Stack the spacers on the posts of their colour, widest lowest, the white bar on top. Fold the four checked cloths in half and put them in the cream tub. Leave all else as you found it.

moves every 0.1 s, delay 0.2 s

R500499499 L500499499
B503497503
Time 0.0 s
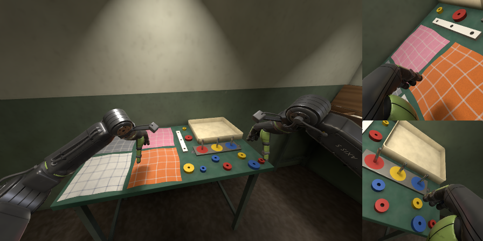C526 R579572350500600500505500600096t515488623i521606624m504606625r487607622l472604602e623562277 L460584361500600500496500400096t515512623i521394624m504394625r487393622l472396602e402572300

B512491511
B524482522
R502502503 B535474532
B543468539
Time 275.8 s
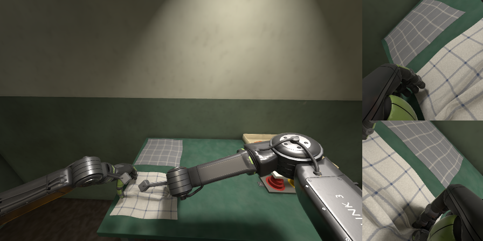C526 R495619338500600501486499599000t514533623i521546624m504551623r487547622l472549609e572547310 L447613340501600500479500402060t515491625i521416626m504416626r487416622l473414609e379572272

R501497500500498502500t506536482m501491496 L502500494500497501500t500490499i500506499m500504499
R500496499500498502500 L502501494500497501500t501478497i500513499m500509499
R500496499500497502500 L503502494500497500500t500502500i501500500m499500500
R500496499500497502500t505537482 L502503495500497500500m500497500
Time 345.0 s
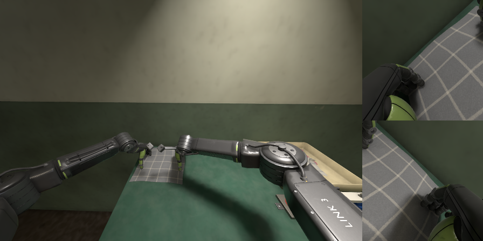C526 R501618379498600501489498599080t514498624i521591625m503597625r488592621l473589609e568554311 L453617383502600501482502402083t514503624i521407625m504402625r487408621l472406607e399568299

Rt501508501i500494501m501494501r500494500l499501499 Li500505500r500506500l500504501
Rt501508501i500494501m501494501r500494500l499503498 Lt500494500i500505500r500506500l500505500
Ri500495500r500495500l499503498 Li500505500m501501500r500505500l499502500
R500504498r500495500l499507498 Lt500494500i500505500r500505500l499499499
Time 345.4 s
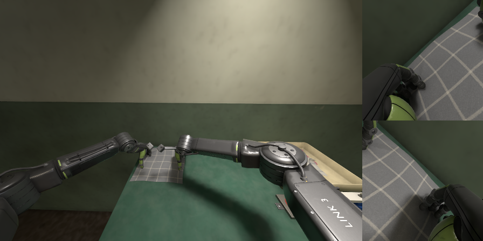C526 R501618379498600501488499599071t515503624i521584626m503595625r488585621l473582611e568554311 L454617383502600501482502402077t515500624i521414625m503403625r487416621l474415610e399568299

Ri500496499r500495500l499508498 Lt500493500i500505500r500505500l499497498
Ri500495500r500495500 Li500505500r500505500l499496498
R501503499i500495500m500499500r500495500 Lt500493500i500505500r500505500
Rt501501500i500495500r500495500 L501504498t500493501i500505500r500505500l499492498
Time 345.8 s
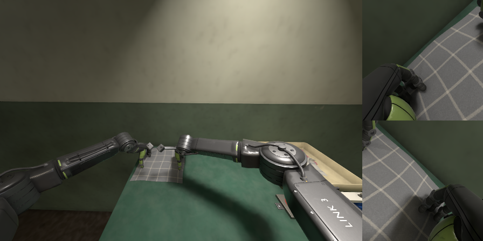C526 R501618379498600501488499599067t514504624i521578625m504594625r488578621l473589609e567554312 L453617383502600501482502402072t515497624i521418625m503402625r487422621l473418611e399568299

Ri500495500m501500500r500495500 Lt500493501r500505500
Ri500495500r500496500 Li500505500r500505500
Ri500496500r500496500 L500504499i500505500r500505500
R500503498i500495500r500496500 L500503499t501495500r500504500
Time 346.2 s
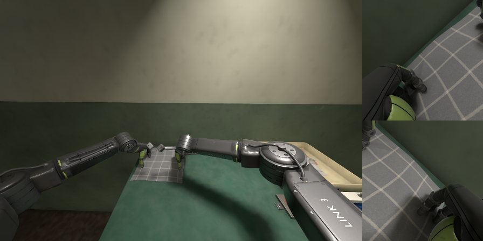C526 R501618379498600501488499599064t515504624i521572625m504594625r488572621l472590609e567554312 L454617383502600501482501402069t514495624i521420626m504403625r487428621l472410609e399568299

Ri500495500r500496500 Lt501500500i500505500r500504500
Ri500495500r500496500 Li500505500r500504500
Ri500494500r500496500 Li500506500r500504500
Rr500496500 Lr500504500
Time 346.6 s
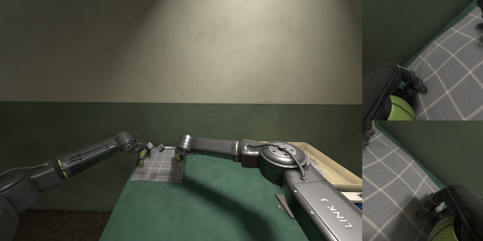C526 R501618379498600501489499599063t515504624i521569626m504594625r488568621l472590609e567554311 L454617383502600501482502402068t514495624i521422626m504404625r487433621l472410609e399568299

Rt501517500i500491498m500495500r500508500 Li500506499r500504500
Rt502533496i499484495m500490500l500499500 Lt501491500m500503500r500484500
Rt503545490i499477491m500486499r500507500l500498501 L500504497t502475498i500513497m500507500l500501500
Rt504542488i499482493m500486498r500498500 Lt503460493i500518496m500513500r500486500
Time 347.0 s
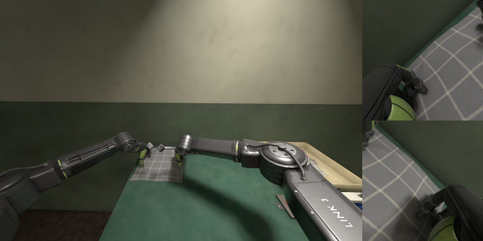C526 R501618378498600501488499599049t514511624i521560624m504590625r488572621l472590609e568554311 L454617383502600501482501402064t514495624i521427625m504404625r487434622l472410609e399568299

Rt503525490i499485495m500483498r500491500l500498501 Lt504456490i500519495m500515500r500498500l500502501
Rt503520492i499485496m500485499r500490500l500499500 Lt504465488i499518495m500518499r500507500l500503501
R502503498t504520491i500482494m500488499r500491500 L500503497t502482492i499514496m500519498r500511500
Rt505523490i501480493m500490499r500492500l500501500 Lt501490496i499513497m500519498r500511500l500501500
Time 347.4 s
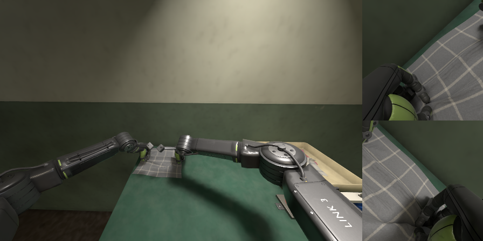C526 R501618378498600501488499599010t514538620i518551622m504575624r488566621l472587610e567554311 L454617383502600502482502402009t517453617i521446621m504412625r487423622l472412610e399568299

Rt504524488i497478491m500492498r500492500 Lt502489496i500516495m500514498r500510500
Rt505524489i497477490m500493499r500493500 Lt502487495i500518494m500510499r500509500
Rt506525488i497476488m500494499r500494500 Lt499514507i501498502m500501502r500504500l500503499
R502504498m500495500r500495500 Lt499513507i499500502m500501502r500506500
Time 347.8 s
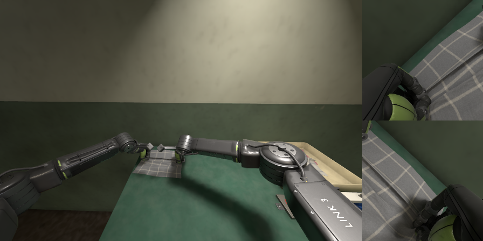C526 R501618378498600501488499599000t512543619i521549625m504564622r488557622l472587610e568554311 L454618382502600501482502402000t516452617i522447624m504431623r487436622l472413610e399568299

Rt507521489m500496499r500495500 Lt500510506i501501502m500502502r500505500l500504500
Rt508520490m500495499r500495500 Lt500502502i500503501m500503501r500506500l500505500
Lt500498501i500505499m500504500r500506500l500506500
Rm500495499r500497499 Lt500497500m500505500r500506500
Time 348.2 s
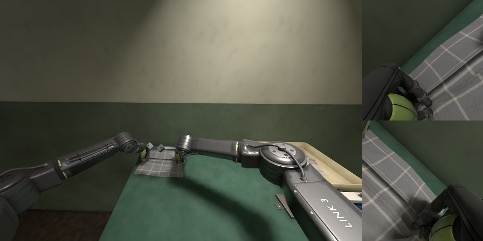C526 R501618378498600501488499599000t511548618i521547624m504562623r488552622l472587610e568554312 L454617383502600501482502402007t515462624i521448626m504433625r487442622l472418609e399568299

Rt508520489m500494498 Lm500505500r500506500l500505500
Rr500498500 Lt500496500m500505500r500506500l500506500
Rt508520489r500499500 Lt500495500m500506500r500506499
Ll500505500
